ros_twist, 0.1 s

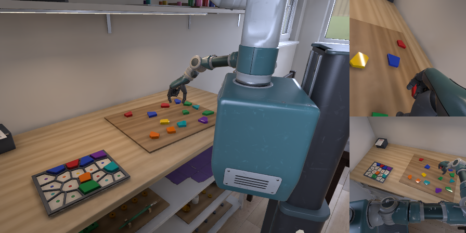R 368 -607 71, -1 0 -100, 99 16 -1, 33, tips 15 13 124, 15 80 125, 6 43 74, -10 40 66, -21 39 60. Base. Camera 87 480 503, 23 -88 -42, -96 -27 2

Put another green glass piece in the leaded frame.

twist: {linear: {x: -0.089, y: -0.236, z: -0.015}, angular: {x: 0.00, y: 0.02, z: -0.94}}
gripper: {position: 0.034}
thumb: {thumb_x: 0.000, thumb_y: 0.000, thumb_z: 0.000}
index: {index_x: 0.000, index_y: 0.000, index_z: 0.000}
middle: {middle_x: 0.000, middle_y: 0.000, middle_z: 0.000}
ring: {ring_x: 0.000, ring_y: 0.000, ring_z: 0.000}
little: {little_x: 0.000, little_y: 0.000, little_z: 0.000}
cmd_vel: {linear: {x: 0.000, y: 0.000}, angular: {z: 0.00}}
